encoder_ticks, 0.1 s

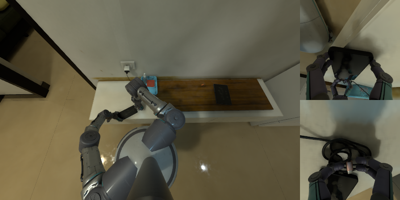R joints 95 0 -4 90 -137 10 -52, 298 -194 1, -4 5 -100, -99 -16 3, 18, tips 0 -15 84, 8 14 85, -8 14 84. L joints 73 -4 46 44 -36 -41 -169, 355 -31 14, -13 -41 -91, 98 -21 -4, 69, tips 0 41 96, 8 -41 97, -8 -37 97. Torso joints 25. Camera 22 -43 831, 29 -30 -91, -72 -69 0
3125,2050,2003,3070,492,2161,1451,18,0,-15,84,8,14,85,-8,14,84,2874,2001,2577,2544,1640,1583,122,69,0,41,96,8,-41,97,-8,-37,97,25

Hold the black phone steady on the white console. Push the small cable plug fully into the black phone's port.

3116,2050,2002,3060,493,2162,1451,18,0,-16,84,8,14,85,-8,15,85,2873,2000,2577,2542,1640,1582,121,54,0,7,92,8,-5,94,-8,-15,96,25
